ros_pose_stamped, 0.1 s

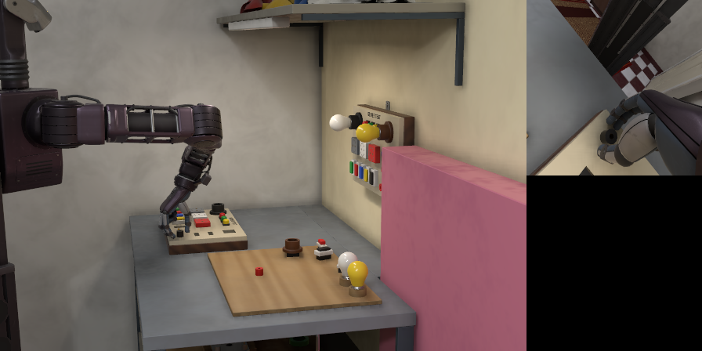R 440 -85 56, 20 -9 -98, -88 41 -22, 28, tips 12 19 105, 20 60 105, 6 60 105, -8 34 55, -18 33 50. Base. Camera -833 -1565 564, 72 67 -18, 68 -74 -2
pose: {position: {x: 0.4398, y: -0.0852, z: 0.0558}, orientation: {x: -0.534, y: 0.838, z: -0.092, w: 0.060}}
gripper: {position: 0.0285}
thumb: {thumb_x: 0.0125, thumb_y: 0.0188, thumb_z: 0.1046}
index: {index_x: 0.0204, index_y: 0.0596, index_z: 0.1053}
middle: {middle_x: 0.0058, middle_y: 0.0600, middle_z: 0.1051}
ring: {ring_x: -0.0084, ring_y: 0.0342, ring_z: 0.0553}
little: {little_x: -0.0179, little_y: 0.0326, little_z: 0.0500}
base: {forward: 0.0000, left: 0.0000, turn_left: 0.000}

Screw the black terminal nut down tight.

pose: {position: {x: 0.4402, y: -0.0867, z: 0.0565}, orientation: {x: -0.730, y: 0.675, z: -0.074, w: 0.081}}
gripper: {position: 0.0290}
thumb: {thumb_x: 0.0124, thumb_y: 0.0189, thumb_z: 0.1046}
middle: {middle_x: 0.0058, middle_y: 0.0605, middle_z: 0.1052}
ring: {ring_x: -0.0084, ring_y: 0.0344, ring_z: 0.0554}
little: {little_x: -0.0172, little_y: 0.0323, little_z: 0.0499}
base: {forward: 0.0002, left: 0.0001, turn_left: 0.000}
